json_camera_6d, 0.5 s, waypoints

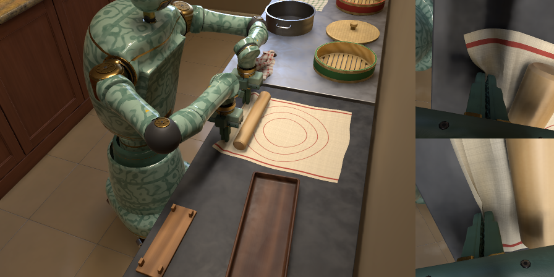R 59 -3 1282, 4 75 66, 91 24 -33, 2. L 146 -145 1436, 6 75 66, 92 22 -34, 2. Base. Camera 865, -5 -75 -66
{"right": {"position": [0.059, -0.003, 1.282], "rotation": [0.405, -0.616, 0.676, 0.913, 0.236, -0.332], "gripper": 0.002}, "left": {"position": [0.146, -0.145, 1.436], "rotation": [0.398, -0.620, 0.676, 0.915, 0.223, -0.335], "gripper": 0.002}, "base": [0.000, 0.000, 0.000]}

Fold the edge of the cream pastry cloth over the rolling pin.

{"right": {"position": [0.093, -0.027, 1.240], "rotation": [0.406, -0.615, 0.676, 0.913, 0.238, -0.332], "gripper": 0.002}, "left": {"position": [0.181, -0.170, 1.394], "rotation": [0.396, -0.621, 0.676, 0.916, 0.223, -0.333], "gripper": 0.003}, "base": [0.000, 0.000, 0.000]}
